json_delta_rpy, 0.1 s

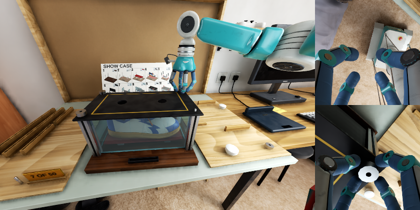R 457 -358 195, -1 1 -100, -54 -84 0, 30, tips 0 -21 123, 22 0 123, 0 22 123, -21 0 123. L 365 333 312, 1 0 -100, 84 -54 1, 34, tips 0 24 123, 24 0 123, 0 -24 123, -23 0 123. Base. Head -32 29. Camera 153 -48 350, 74 -47 -48, -53 -85 0

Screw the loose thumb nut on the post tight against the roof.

{"right": {"rotation": {"roll": -0.1, "pitch": -0.3, "yaw": 0.4}, "grip": 0.25, "index": {"index_x": -1.1, "index_y": 0.0, "index_z": 0.0}}}
